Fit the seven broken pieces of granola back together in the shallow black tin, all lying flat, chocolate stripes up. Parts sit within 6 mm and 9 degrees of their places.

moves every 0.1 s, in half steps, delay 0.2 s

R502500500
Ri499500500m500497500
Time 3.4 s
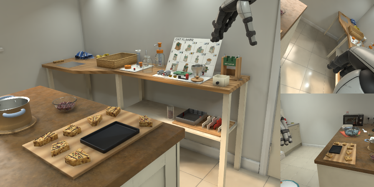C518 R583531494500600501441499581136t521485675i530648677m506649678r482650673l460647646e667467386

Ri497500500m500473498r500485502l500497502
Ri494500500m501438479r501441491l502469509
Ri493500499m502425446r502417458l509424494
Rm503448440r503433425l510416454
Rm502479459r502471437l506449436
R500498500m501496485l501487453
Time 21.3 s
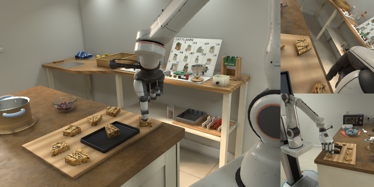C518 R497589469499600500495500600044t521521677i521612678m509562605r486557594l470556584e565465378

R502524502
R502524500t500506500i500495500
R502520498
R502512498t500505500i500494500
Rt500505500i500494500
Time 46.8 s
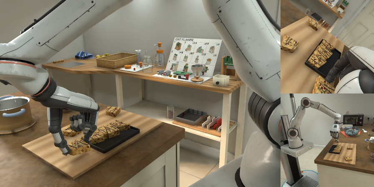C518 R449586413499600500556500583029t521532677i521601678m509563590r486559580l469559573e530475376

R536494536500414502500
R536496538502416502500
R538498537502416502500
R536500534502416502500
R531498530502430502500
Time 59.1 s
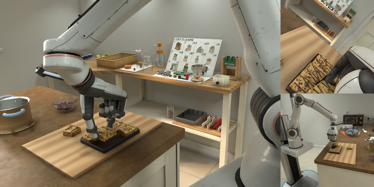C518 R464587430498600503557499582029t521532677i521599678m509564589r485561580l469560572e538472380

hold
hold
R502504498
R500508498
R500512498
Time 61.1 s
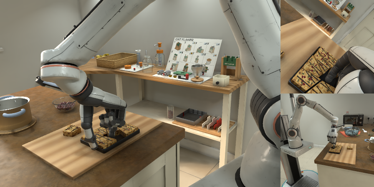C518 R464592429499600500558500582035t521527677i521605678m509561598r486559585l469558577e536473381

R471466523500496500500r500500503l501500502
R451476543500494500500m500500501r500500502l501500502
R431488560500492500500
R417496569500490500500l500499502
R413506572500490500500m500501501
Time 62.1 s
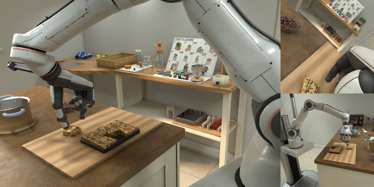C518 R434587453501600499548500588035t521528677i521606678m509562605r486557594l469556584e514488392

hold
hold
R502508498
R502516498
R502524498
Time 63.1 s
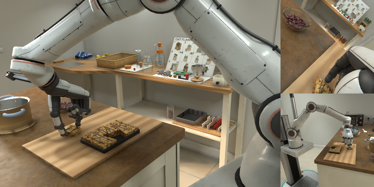C518 R432595455499600500547500588028t521532677i521602678m509562605r486557594l470556584e512490393

Rt500502499i500497499
Rt501505498i501494498m500500498r500500498l500500498
Rt501507498i501492498m500499495r500500496l501500496
Rm500500495r500500496
Rm500500495r500500496l501501496
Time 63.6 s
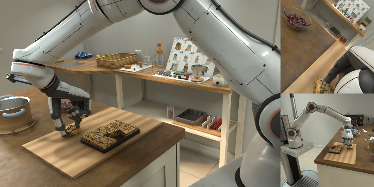C518 R432595455499600500547500588025t521534676i522598678m509562603r486557591l470556582e512490393

Rm500500496r500500496l501501496
Rm500500496r500501496
Rm500500496r500501496l500501497
Rm500500496r500501496l500501497
Rm500500496r500501496l500501497
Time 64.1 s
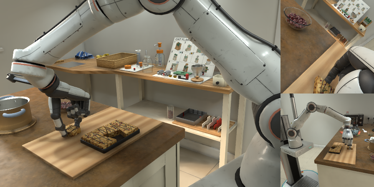C518 R432595455499600500547500588025t521534676i522598678m509562595r486557585l470557577e512490393

Rm500501496r499501497l500501497
R504496500
Rm500502498r499502498l500501499
R504498498
R504498498
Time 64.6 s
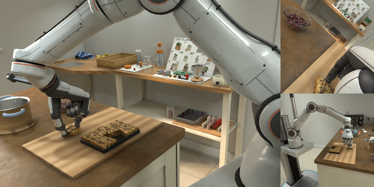C518 R432595455499600500547500588025t521534676i522598678m509563590r486559581l469559573e512490393

hold
R502490500r500502499
R502478500
R504464498500498500500
R508458497500494500500
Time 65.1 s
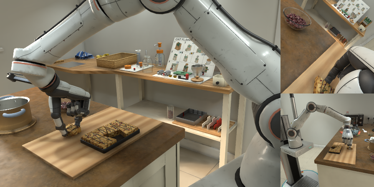C518 R432593455499600500547500588026t521534676i522598678m509564589r486561579l469560572e513490393

R523460493500482500500
R546468483500464500500
R565478475500448500500
R576488471500440500500
R582494467500434500500
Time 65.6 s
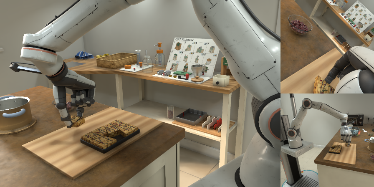C518 R441585452499600500523500597026t521534676i522598678m509564589r486561579l469559572e528478388

R587498466500432500500
R589500466500430500500
R580502467500436502500
R570504472498444502500
R563508475498450500500
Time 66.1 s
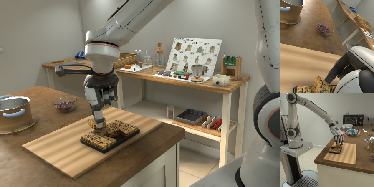C518 R463585443499600501460499592026t521534676i522598678m509564589r486561579l469559572e560466378

R548510483500460500500
R533510490500474500500
R515506496498488500500
hold
hold
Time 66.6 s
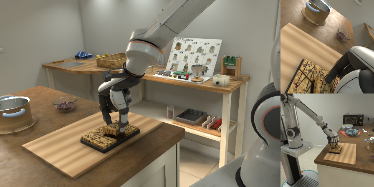C518 R474587439499600501433498574026t521534676i522598678m509564589r486561579l469559572e573465372

R502500500
hold
R502500502
R504502502
R504504502502500502500
R504506500505500505500
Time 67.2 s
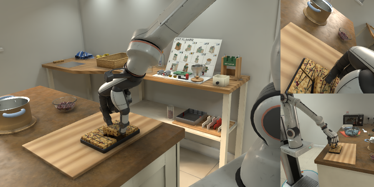C518 R474588439499600501433499574026t521534676i522598678m509564589r486561579l469559572e572465373

R506508499507500507500
R504510496507500507500
R504510496507500507500
R504508496507500505500
R504506496505500505500
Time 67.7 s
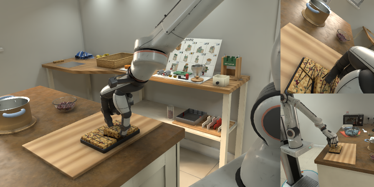C518 R474590439494600506433492574026t521534676i522598678m509564589r486561579l469559572e573465372

R502504498504500504500
hold
hold
hold
hold
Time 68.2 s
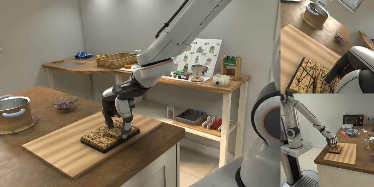C518 R474591439491599509434487574026t521534676i522598678m509564589r486561579l469559572e574465372

hold
R500502500
hold
hold
Ri501494499
Rt500503500i500497500
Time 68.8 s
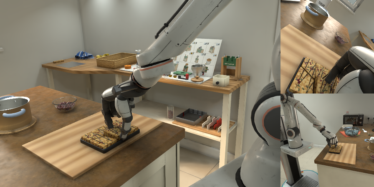C518 R474591439491599509434487574026t521534676i521598678m509564589r486561579l469559572e573465372

R502504502t500499500i500501500
hold
Rt500499500i500502500
R502502500t500499500i500503500
Rt500499500
R502494500i500503500
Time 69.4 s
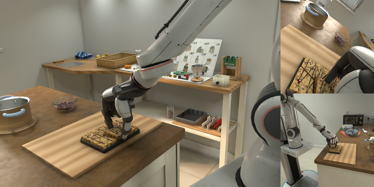C518 R474591439491599510434487574028t521532677i521599678m509564589r486561579l469559572e573465372

R502486502498500498500
R502478502t500499500m500499504r500499502l500499502
R502474500496500496500m500498509r500500505l500500505
R502472498495500495500m500498511r500499506l500498505
R507468495493500495500t500494500i500505500m500500509r500495507l501497508
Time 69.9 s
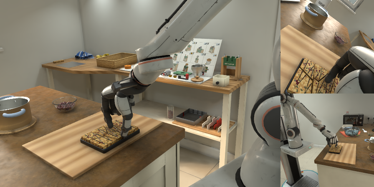C518 R475588439492599509434488574031t521531677i521602678m509563592r486561581l469559574e576465370

R515460490493500493500t500489500i500511500m500500503r500496506
R522452484493500493500t500485500i500515500m500500503r500499506l501500502
R531444475493500493500t500483500i500517500m500500503r500501504l501500502
R544432467495498495500t500482500i500517500r500500503
R549430463496498498500t500486500i500513500r500500502
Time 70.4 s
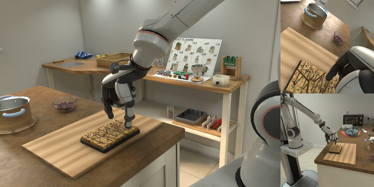C518 R479578436497600503434496575050t521518677i521616678m509562603r486557591l469556582e586467364

R544444469m500500501l500499501
R529466479
R513486491
hold
hold
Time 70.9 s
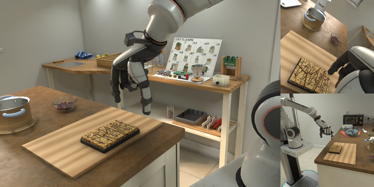C518 R488564428498600501433498574075t521501677i521632678m509562605r486557594l469555584e601472355

R502500502
hold
hold
hold
hold
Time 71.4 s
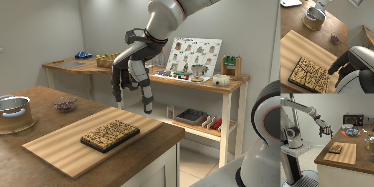C518 R489564428499600501433499574075t521501677i521632678m509562606r486557594l469555584e600472355

hold
hold
hold
hold
hold
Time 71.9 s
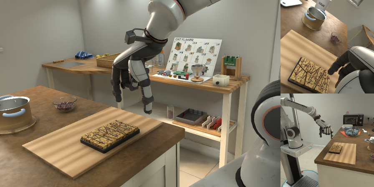C518 R489564428499600501433499574075t521501677i521632678m509562606r486557594l469555584e600472355

hold
hold
hold
hold
hold
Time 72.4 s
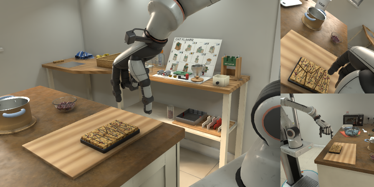C518 R489564428499600501433499574075t521501677i521632678m509562606r486557594l469555584e600472355

done
